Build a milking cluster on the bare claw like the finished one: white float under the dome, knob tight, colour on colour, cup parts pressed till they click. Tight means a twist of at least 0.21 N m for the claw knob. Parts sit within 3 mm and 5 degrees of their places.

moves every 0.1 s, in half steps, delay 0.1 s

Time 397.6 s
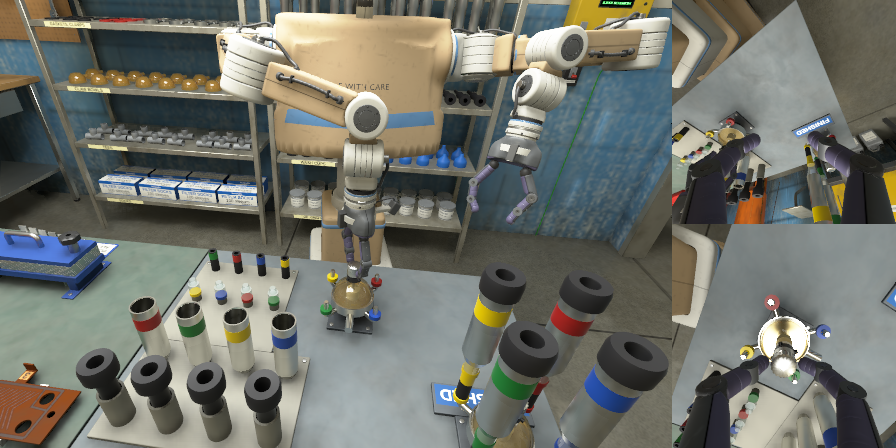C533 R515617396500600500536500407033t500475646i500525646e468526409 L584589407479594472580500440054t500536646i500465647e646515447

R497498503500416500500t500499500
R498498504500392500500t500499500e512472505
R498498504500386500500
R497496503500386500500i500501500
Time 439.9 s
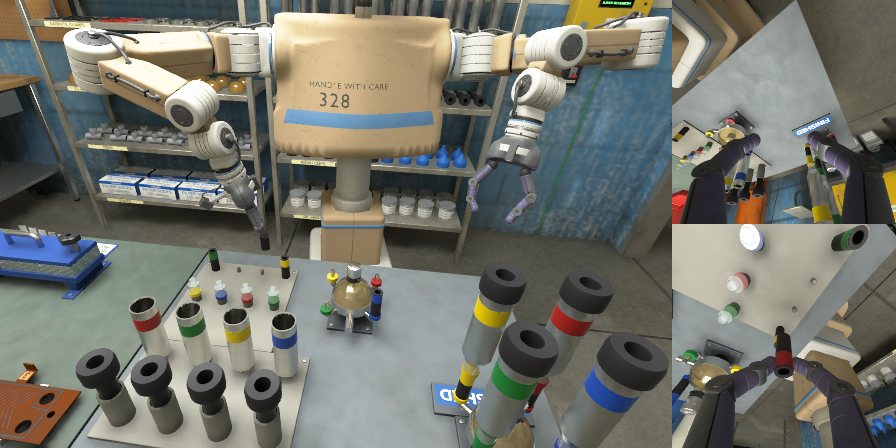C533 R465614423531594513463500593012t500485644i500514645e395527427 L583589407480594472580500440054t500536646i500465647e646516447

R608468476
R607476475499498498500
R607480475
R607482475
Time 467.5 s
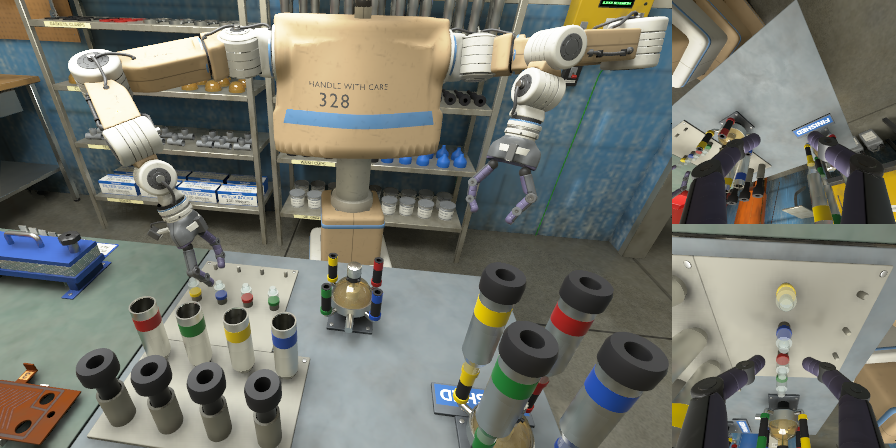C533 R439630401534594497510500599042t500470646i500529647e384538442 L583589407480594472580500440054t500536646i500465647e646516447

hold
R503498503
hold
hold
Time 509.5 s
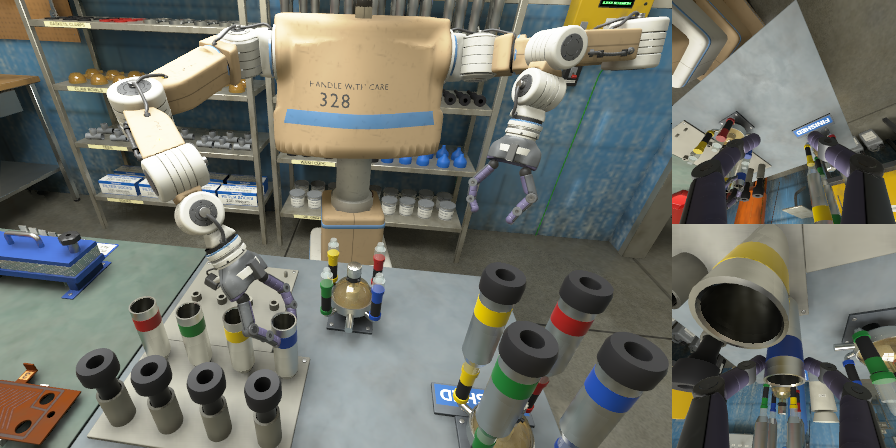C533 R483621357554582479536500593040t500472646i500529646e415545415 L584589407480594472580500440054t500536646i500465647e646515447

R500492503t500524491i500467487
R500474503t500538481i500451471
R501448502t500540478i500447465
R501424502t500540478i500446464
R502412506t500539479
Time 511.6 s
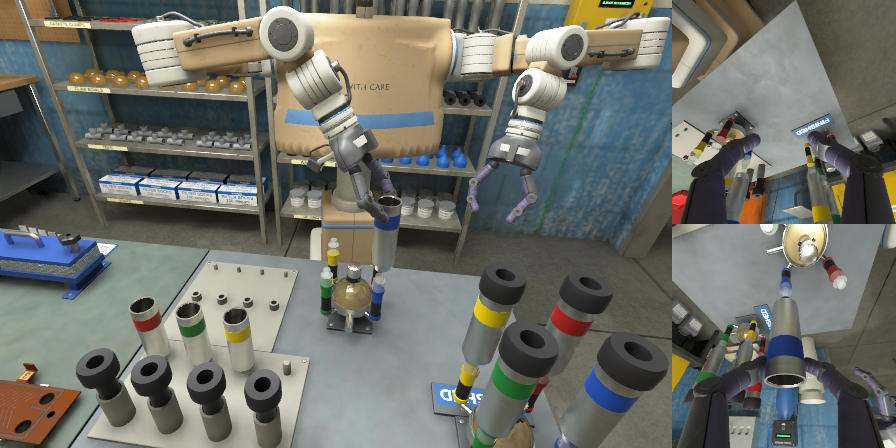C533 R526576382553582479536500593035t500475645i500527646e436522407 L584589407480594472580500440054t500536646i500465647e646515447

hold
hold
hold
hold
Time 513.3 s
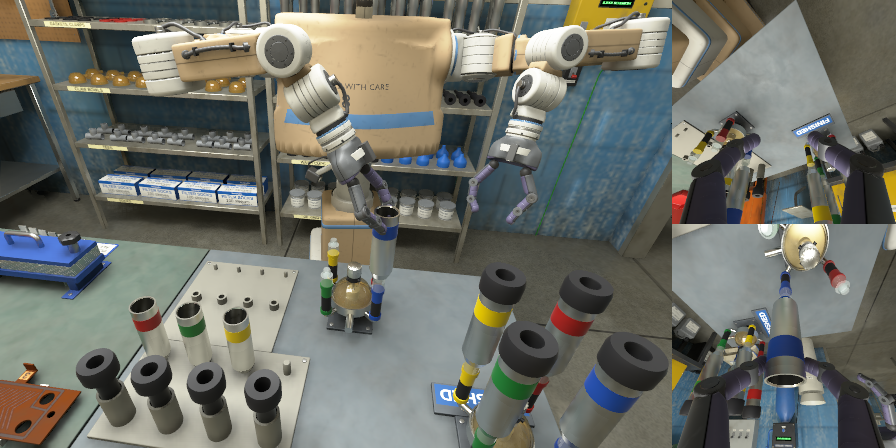C533 R526580381554582481536498593035t500475645i500527646e436525407 L584589407479594472580500440054t500536646i500465647e646515447

R498516504
R498516504
R497518503
R495522504
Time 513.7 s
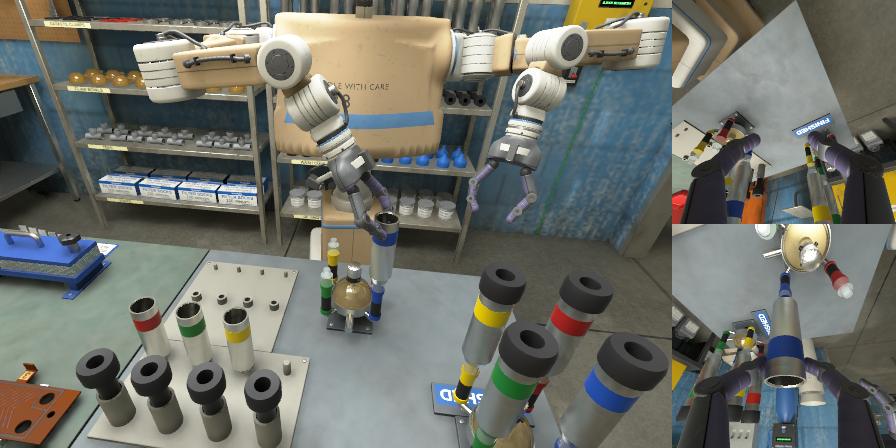C533 R526583381554582480536498593035t500475645i500527646e436527406 L584589407479594472580500440054t500536646i500465647e646515447

R495526504t500539479i500446465
R495528504
R494528502
hold
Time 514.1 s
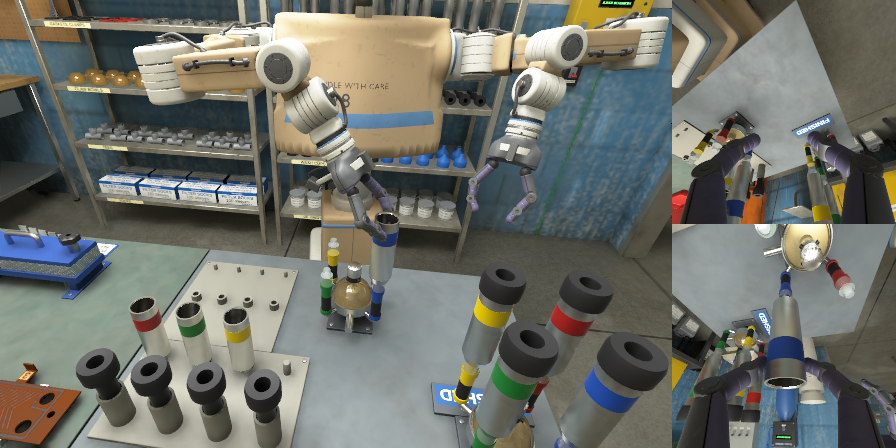C533 R526584381555581480536499593035t500476644i500527645e435528407 L584589408479594472580500440054t500536646i500465647e646515447

hold
hold
R495512504
R494498505
R497494505
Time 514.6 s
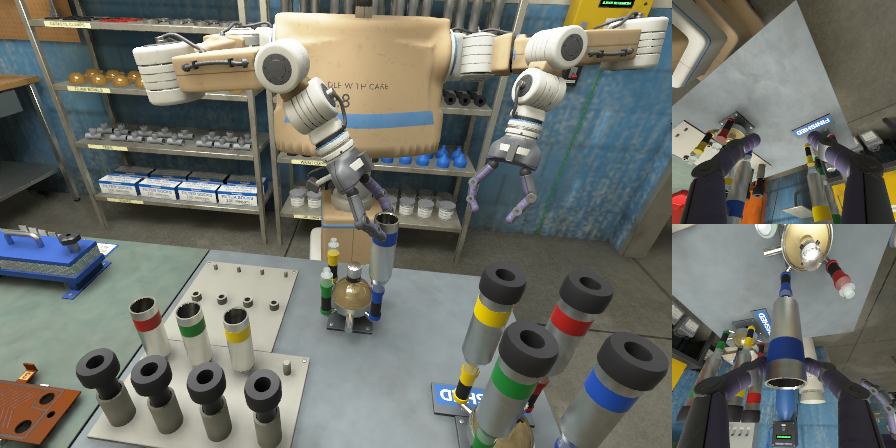C533 R526584381555581480536498593035t500476644i500528646e435528407 L584589407479594472580500440054t500536646i500465647e646516447

R498490504
hold
hold
hold
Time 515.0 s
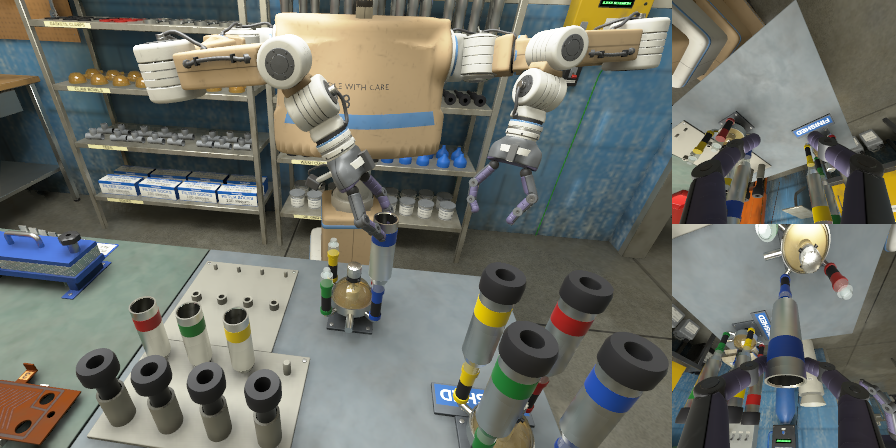C533 R526583381554582481536498593035t500476644i500527646e436527406 L584589407479594472580500440054t500536646i500465647e646515447

hold
R497494503t500521492i500468487
R497496503t500501500i500499500
Rt500498500i500502500
R497490503t500496500i500503500
R497468503t500489500i500509500e501472502
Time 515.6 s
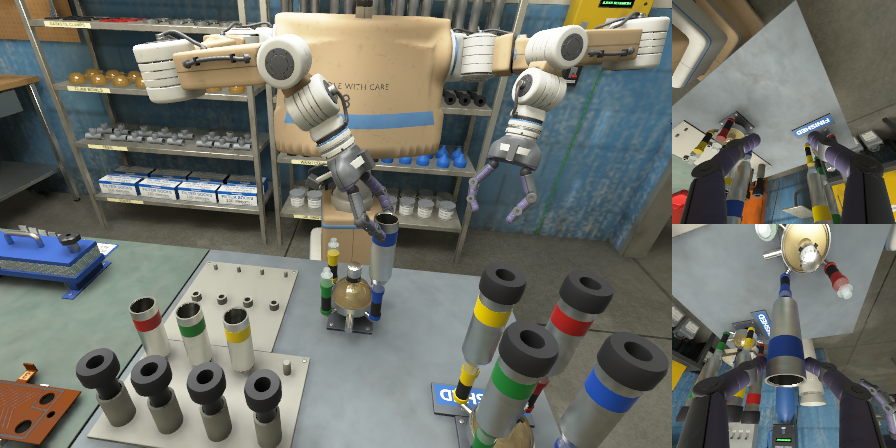C533 R526583382554582481536498593040t500473645i500530646e436527406 L584589407479594472580500440054t500536646i500465647e646515447

R494446502t500487501i500511500e500458503
R479438500t500490501i500508500e487458506
R458446496t500496501e471470509
R426464489e442486515
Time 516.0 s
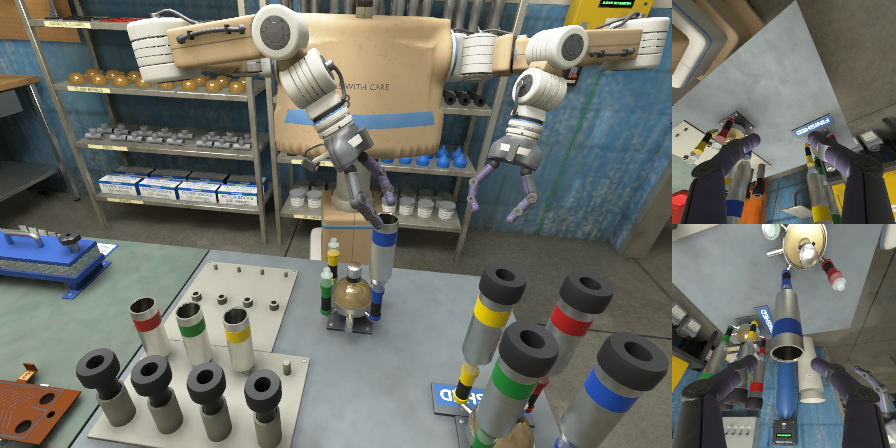C533 R523573381554582481536498593062t500461646i500539646e434520407 L584589407479594472580500440054t500536646i500465647e646515447

R398480484
R384494483
R384502483
R388510485
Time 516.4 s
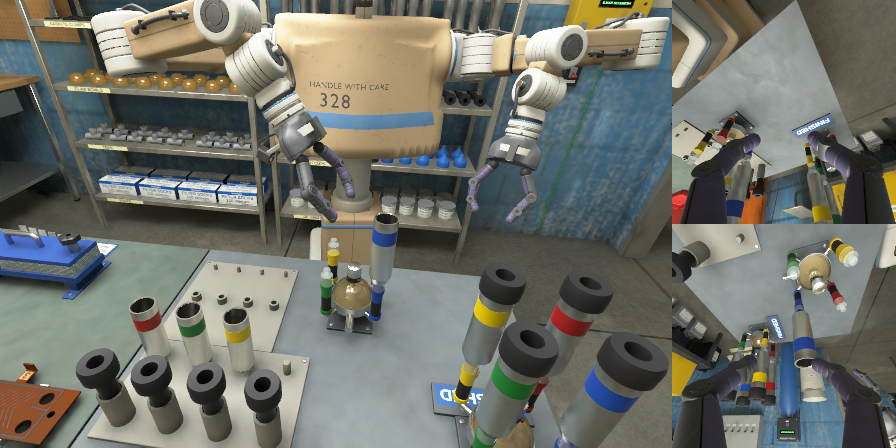C533 R503570378554582480536498593063t500460646i500540646e419519412 L584589407479594472580500440054t500536646i500465647e646515447

R388514485
R386518483
R385520482498500501500
R386522483
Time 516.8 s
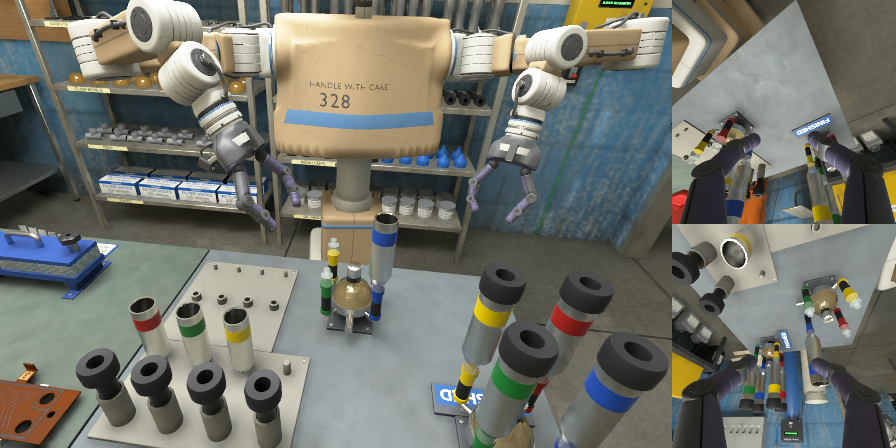C533 R480573374554582481536498593063t500460646i500540646e403522420 L584589407479594472580500440054t500536646i500465647e646516447

R389526484
R389530484
R392532484
R392536484
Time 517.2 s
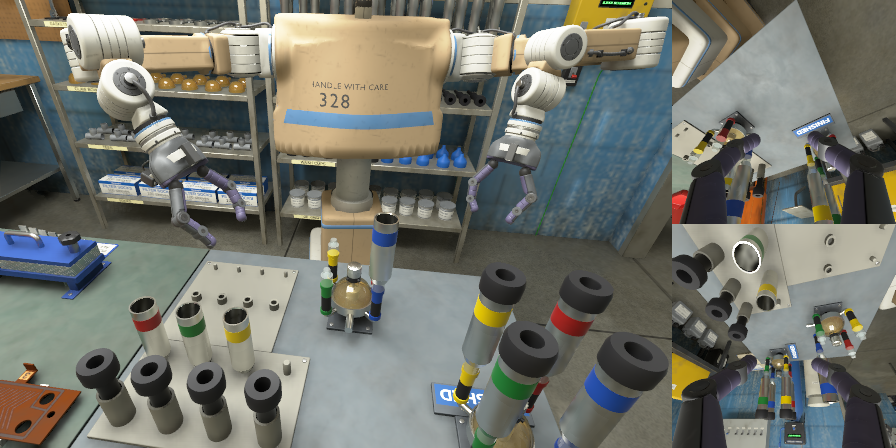C533 R457580370554582480536499593063t500460646i500540646e393525429 L583589407480594472580500440054t500536646i500465647e646516447

R398540484
R396546486e491502511
R399550486498500501500
R406560485
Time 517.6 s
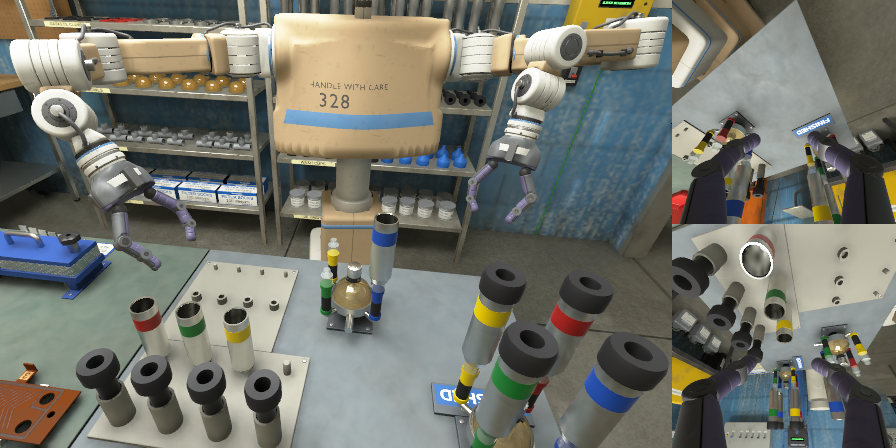C533 R435589366554582481536499593063t500460646i500540646e389527434 L583589407480594472580500440054t500536646i500465647e646516447

R419570487
R441578492
R465578496
R484566500
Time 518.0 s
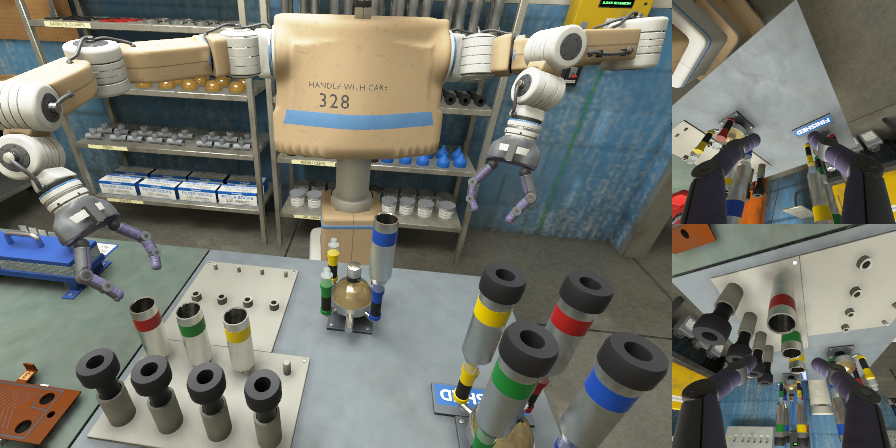C533 R420604364554582480535499593063t500460646i500540646e390531432 L583589407480594472580500440054t500536646i500465647e646516447

R496546501498502501500
R501522502
hold
hold
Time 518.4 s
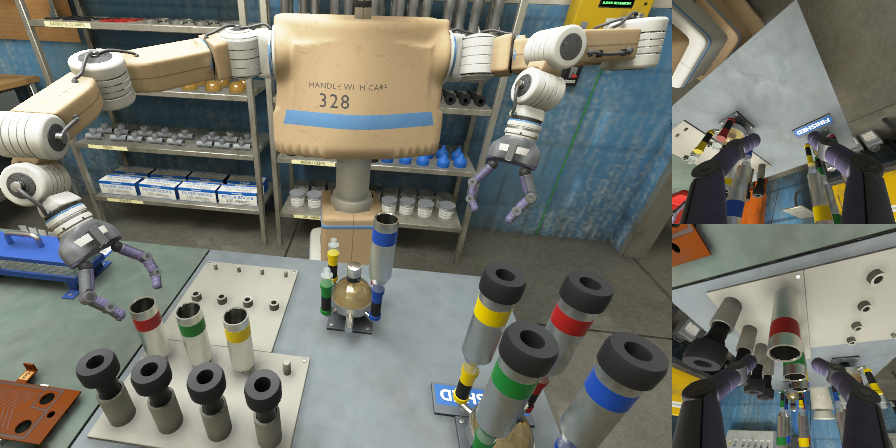C533 R419612363554582480536499593063t500460646i500540646e392536430 L583589407480594472580500440054t500536646i500465647e646516447

hold
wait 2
R505496503
R507496505
hold
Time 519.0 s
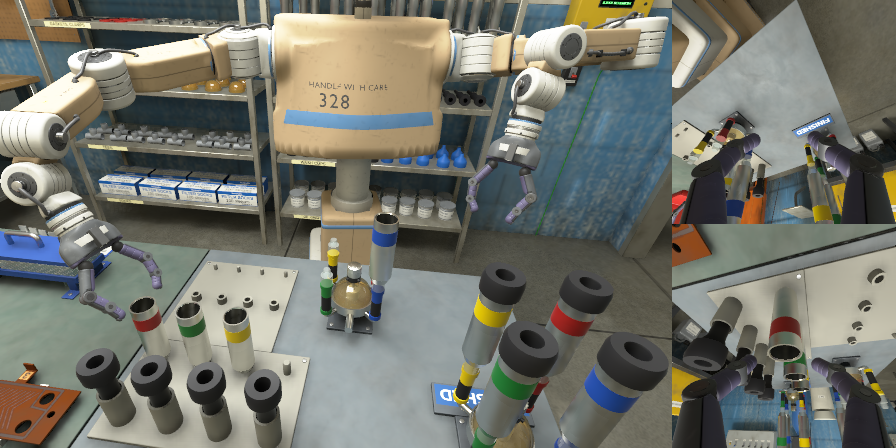C533 R419612363554582479536500593063t500460646i500540646e392536431 L583589407480594472580500440054t500536646i500465647e646516447

hold
hold
R501512502t500505500i500495500
R503526503
R503534503t500505500i500495500
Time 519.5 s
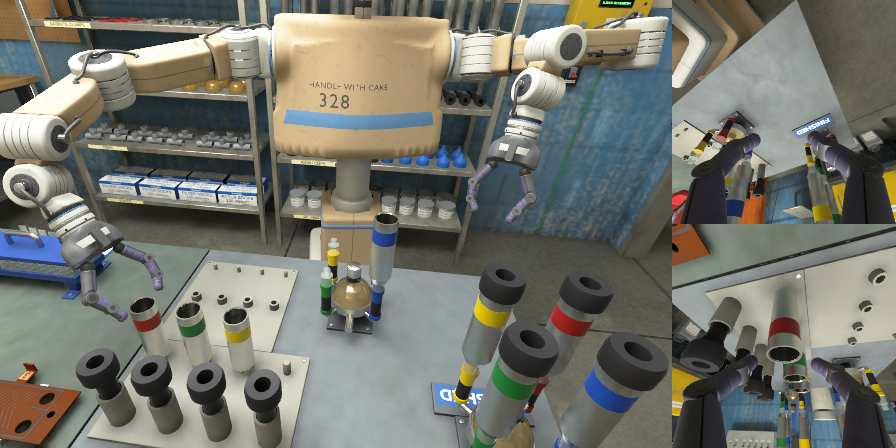C533 R420614363554582480536499593059t500463646i500538646e392536431 L583589407480594472580500440054t500536646i500465647e646516447

R501528502498500501500t500505500i500495500
R501520502t500505500i500495500
R503512503t500505500i500495500
R501504504t500505500i500495500
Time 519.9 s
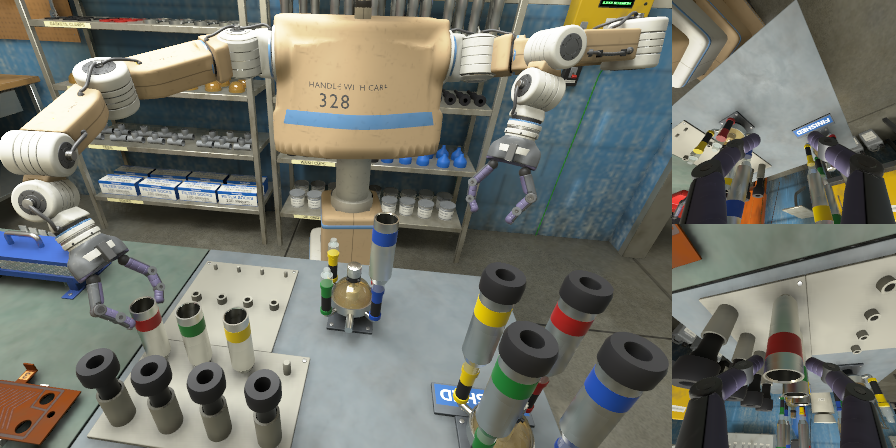C533 R420620363553582479536500593047t500469646i500532646e393540429 L583589407480594472580500440054t500536646i500465647e646516447

Rt500505500i500495500
Rt500505500i500495500
Rt500507498i500490498
Rt500523491i500467487
R503494503t500536482i500450471
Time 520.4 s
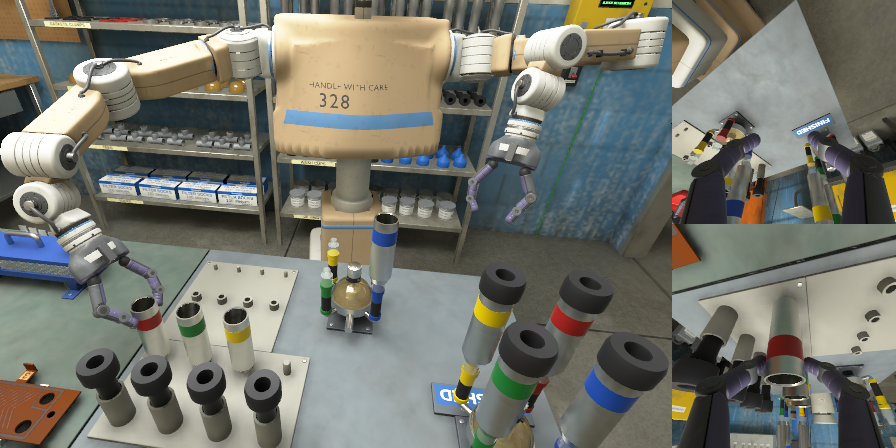C533 R420621364553582479536500593038t500474646i500528647e393540430 L583589407480594472580500440054t500536646i500465647e646516447

R503474503t500540478i500445464
R501448502t500540478i500445463
R503424503t500539478
R505410506
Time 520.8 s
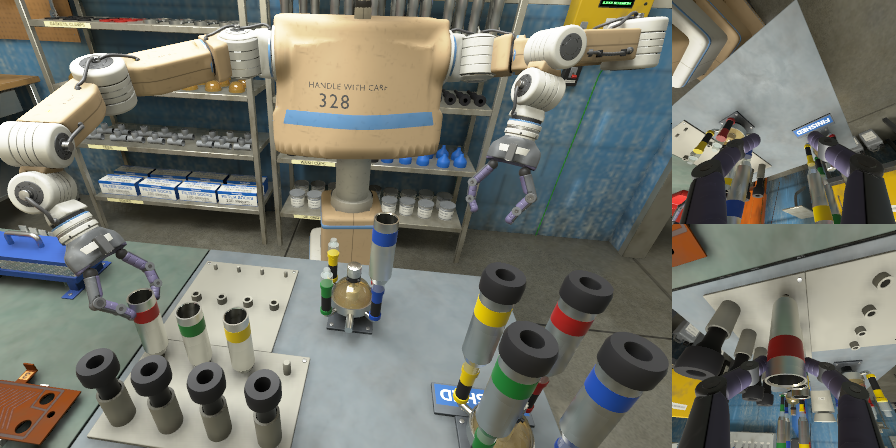C533 R420615363553582479536500593035t500476645i500527646e392538431 L583589407480594472580500440054t500536646i500465647e646516447

R518398509
R530392514
R546394521
R562402526
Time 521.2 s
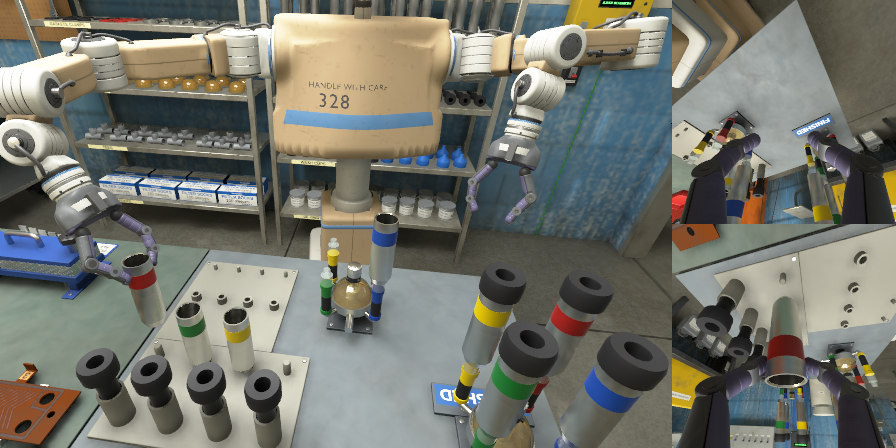C533 R424594365553582479537501593035t500476645i500528646e388530434 L583589407480594472580500440054t500536646i500465647e646516447

R574414532
R583422537
R590432539
R596440539e506478492
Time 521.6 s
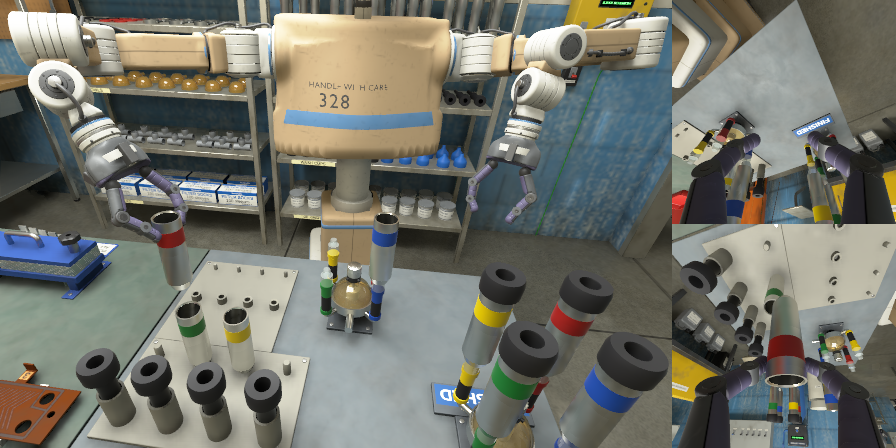C533 R439578371553582479537501593035t500476645i500528646e386525438 L583589407480594472580500440054t500536646i500465647e646516447

R600446541
R604452543
R603460544
R603466544
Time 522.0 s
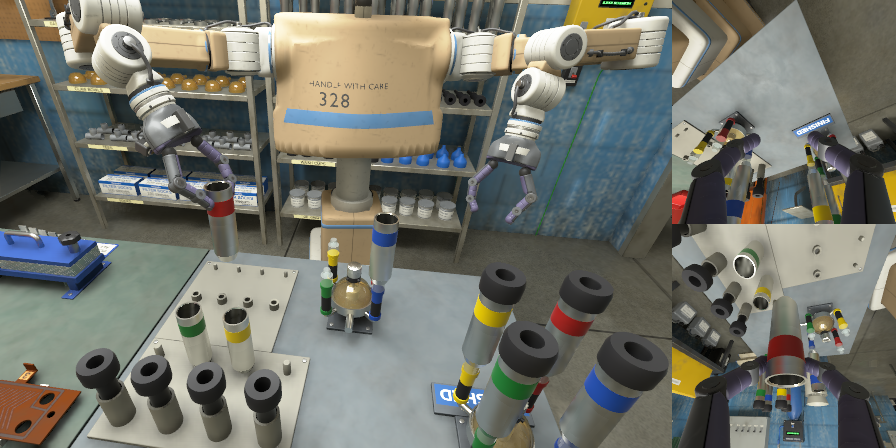C533 R459568379553582479536501593035t500476645i500528646e388521436 L583589407480594472580500440054t500536646i500465647e646515447

R606470544
R606474544
R610478546
R608484547
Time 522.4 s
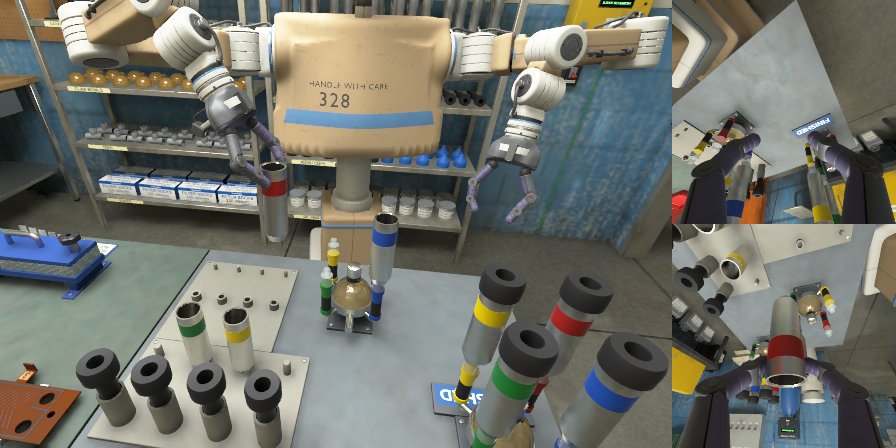C533 R480563388553582479536501593035t500476645i500528646e395518427 L583589407480594472580500440054t500536646i500465647e646515447

R607490546e575476450
R607494546e585474452
R607500546e595478454
R604506546e599486459
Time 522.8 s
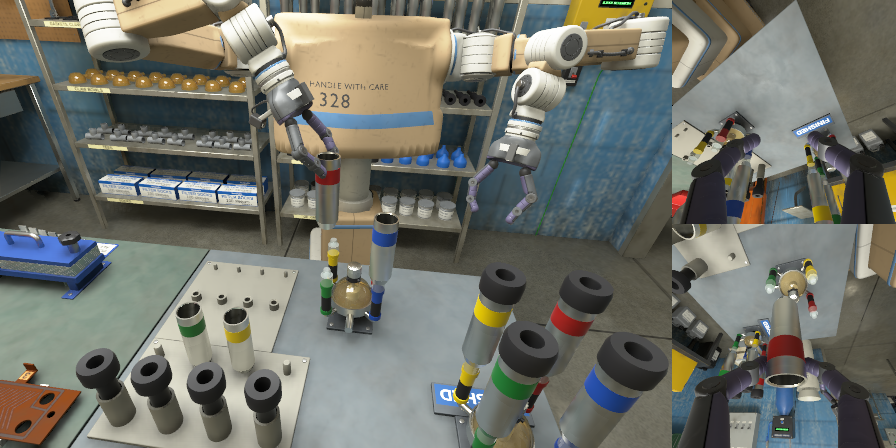C533 R502562397553582479536500593035t500476645i500528646e411513417 L584589407480594472580500440054t500536646i500465647e646515447

R604516546e605492463
R596526542e602502472
R578544536e588520478
R554558527e562532484
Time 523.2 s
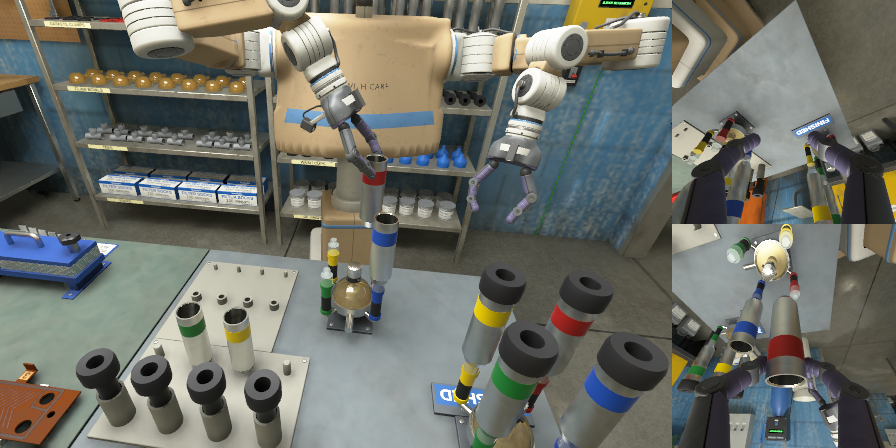C533 R524567405553582479536500593035t500476645i500528646e433510409 L584589407480594472580500440054t500536646i500465647e646515447

R524554513e529540488
R505542506t500538480e509536492
R496522501e496524495
Re496510498
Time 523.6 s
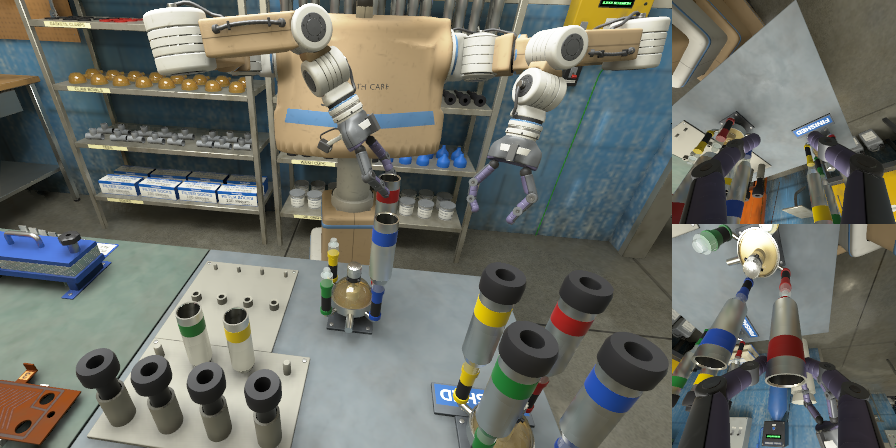C533 R529577407553582479536500593035t500476645i500528646e441517407 L584589407480594472580500440054t500536646i500465647e646515447

hold
hold
hold
hold
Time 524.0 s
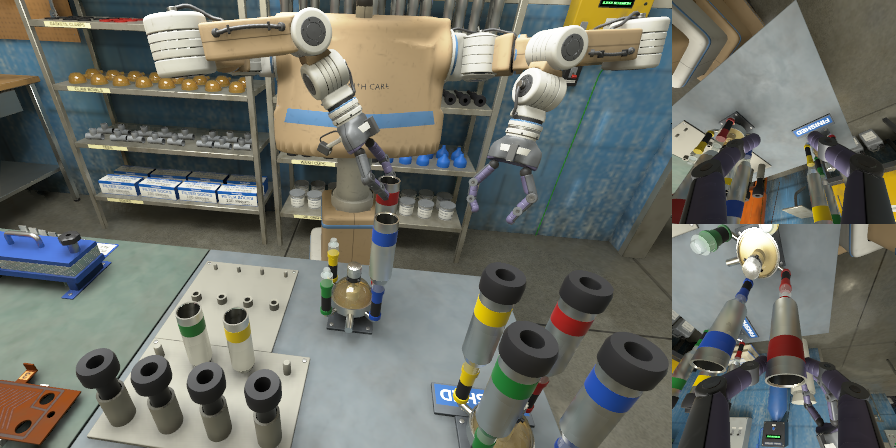C533 R529578407553582479536500593035t500476645i500528646e441518407 L584589407479594472580500440054t500536646i500465647e646515447

R494496502
R493496504
R494496502
hold
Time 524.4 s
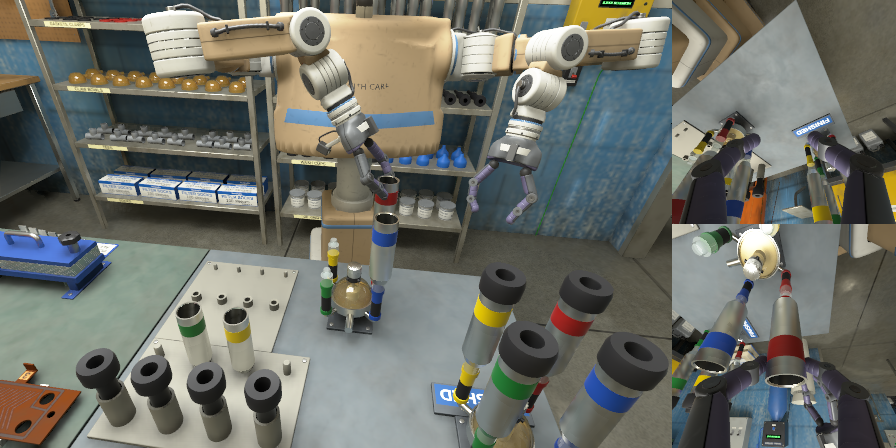C533 R528577407553582479536500593035t500476645i500528646e441518407 L584589407479594472580500440054t500536646i500465647e646515447

hold
R497502500503500500500
R497508497506500500500
R499514498504500499500
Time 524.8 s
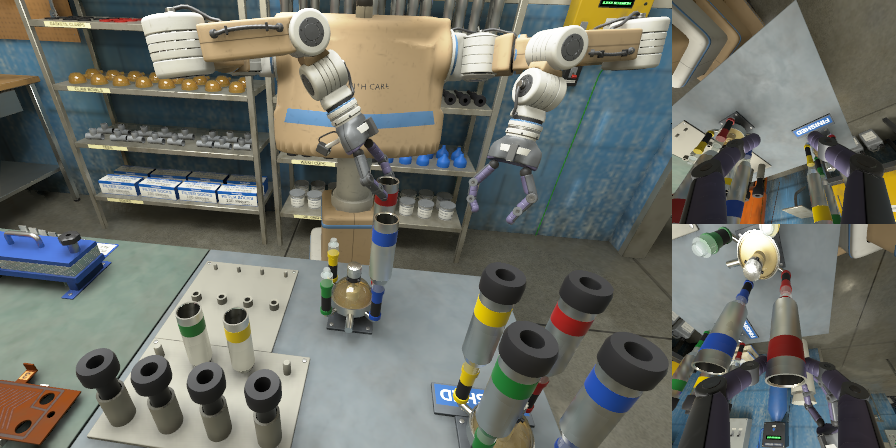C533 R528578407553582480536499593035t500476645i500528646e441518407 L584589407479594472580500440054t500536646i500465647e646515447

R498516501
R498518504
R497518503
R497516503
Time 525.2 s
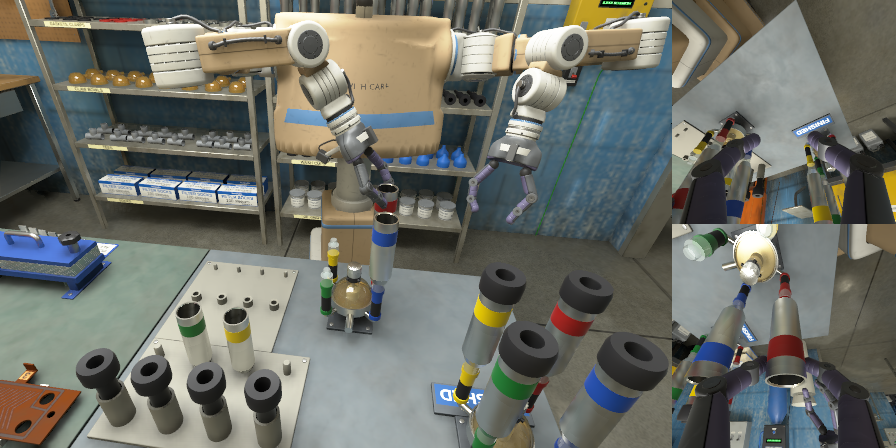C533 R529582407553582482536498593035t500476645i500528646e440521406 L584589407479594472580500440054t500536646i500465647e646515447

R497516503
R497518503
R495522504
R495526504t500539478i500445464
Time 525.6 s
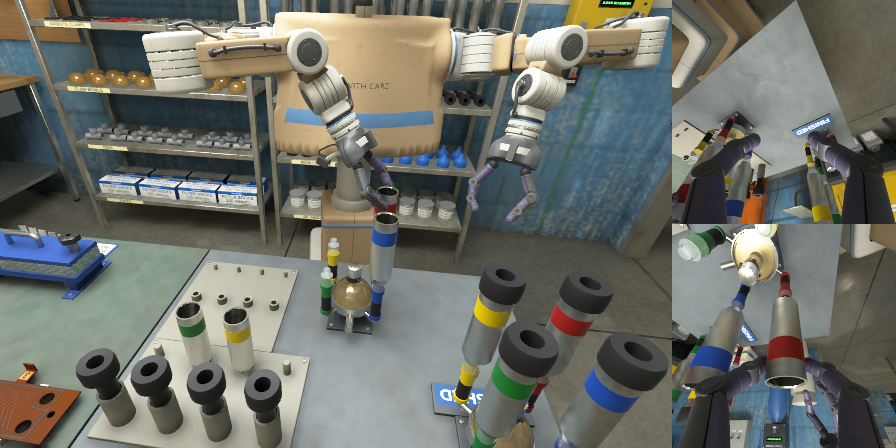C533 R529584407554582481536498593035t500476645i500528646e440524406 L584589408479594472580500440054t500536646i500465647e646515447

R497528503
hold
hold
R495522504
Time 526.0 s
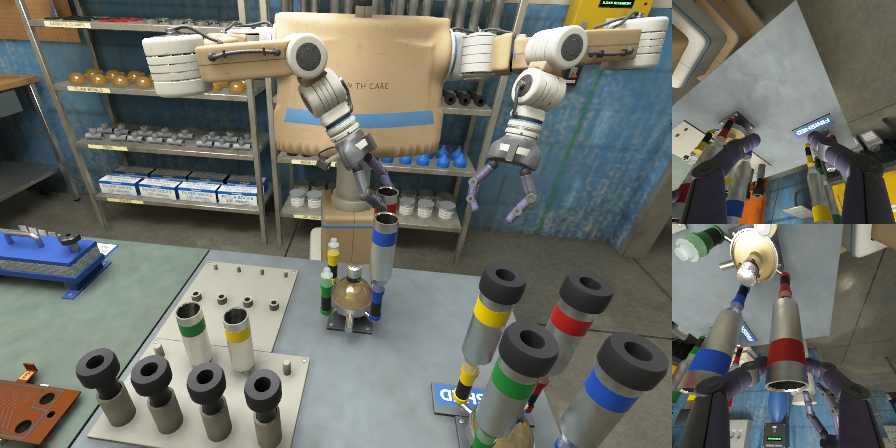C533 R529585406555581481536497593035t500477644i500528645e439525406 L584589407480594472580500440054t500536646i500465647e646515447

hold
R495520504
R495510504
R495500504
R495494504
R497492505
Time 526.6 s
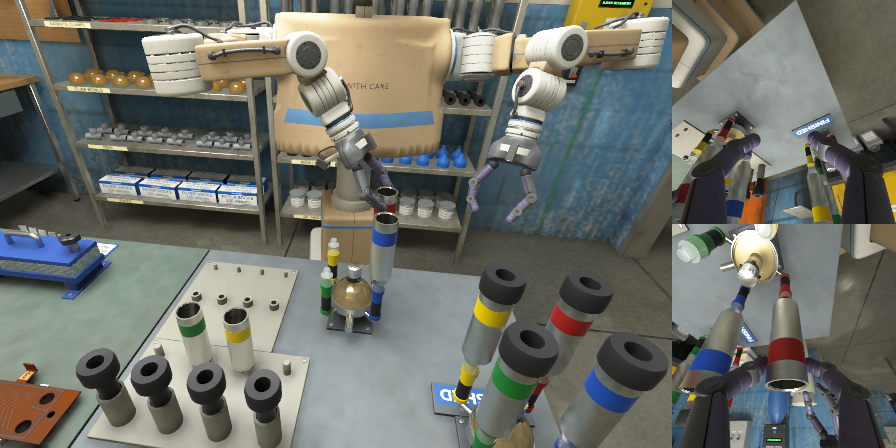C533 R528584406554582481536497593035t500477644i500528646e439524406 L584589407479594472580500440054t500536646i500465647e646515447

R497492505
hold
hold
R498496501t500521492i500467488
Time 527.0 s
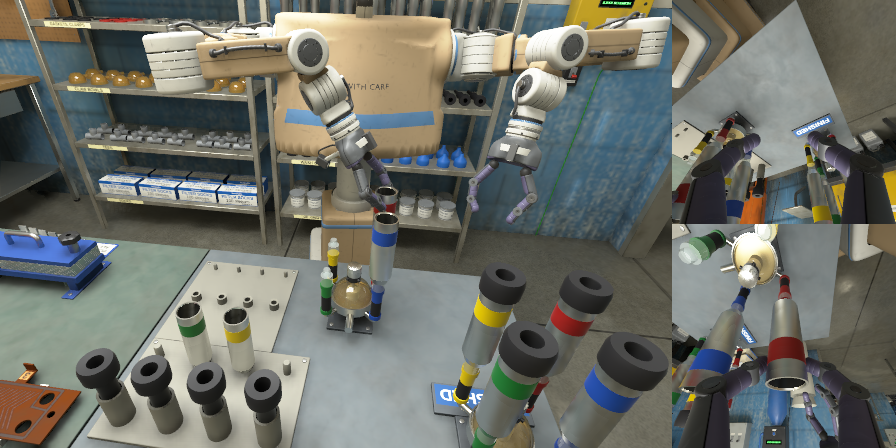C533 R528584407553583482536497593035t500477644i500528646e440524406 L584589407479594472580500440054t500536646i500465647e646515447

R498498501t500501500i500499500
R497496503t500498500i500502500
R497490503t500496500i500503500
R497468503t500488500i500509500
R496444501t500485501i500511500
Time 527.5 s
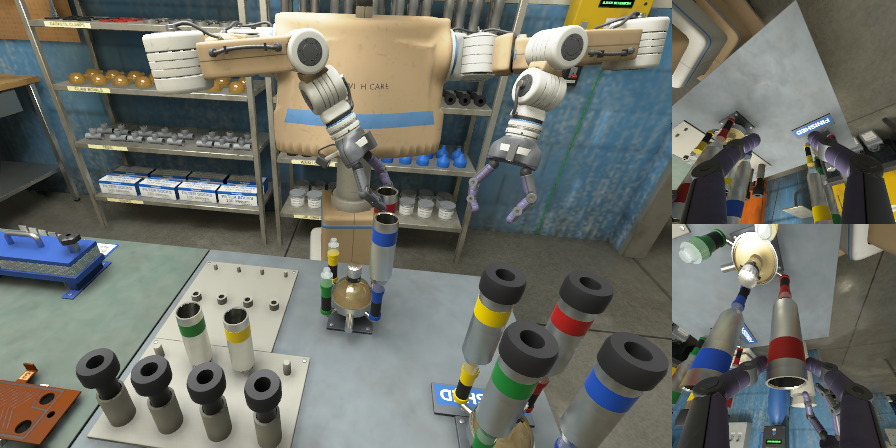C533 R528584407554582482536497593041t500474645i500531647e440523406 L584589407479594472580500440054t500536646i500465647e646515447

R482436494t500489501i500507500
R463440484t500496501
R430460467e426480518
R406480454i500499500
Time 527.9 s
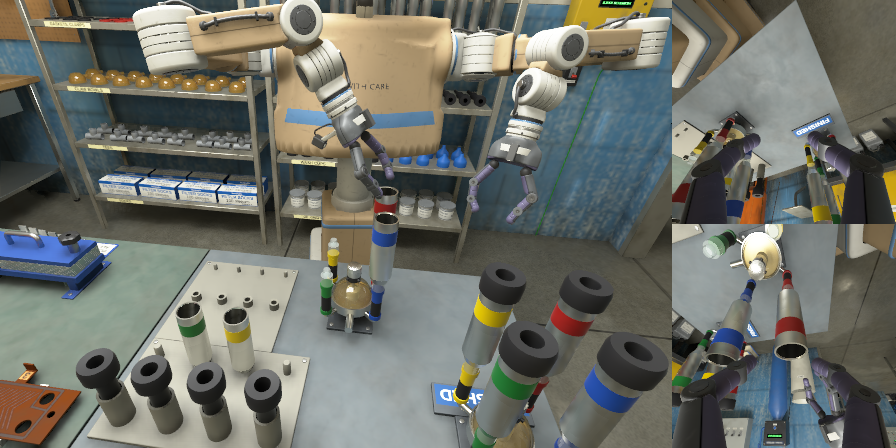C533 R525572405553582481536498593063t500460646i500540647e436516407 L584589407479594472580500440054t500536646i500465647e646515447

R392496447
R392506447
R394512448498500501500
R394518448
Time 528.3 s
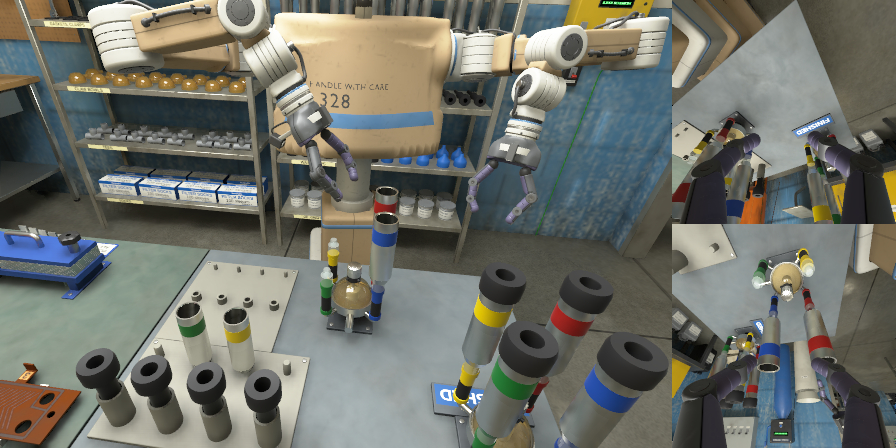C533 R505571395554582482536497593063t500460646i500540647e415518413 L584589407479594472580500440054t500536646i500465647e646515447

R395522450
R395528450
R396530449497500500500
R398534447
